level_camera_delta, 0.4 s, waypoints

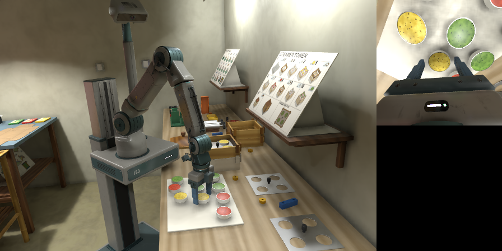R 23 581 916, 0 100 0, 64 0 77, 76. Base. Camera 615, -2 29 96, 100 6 0

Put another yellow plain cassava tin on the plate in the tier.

R499502501500501500500
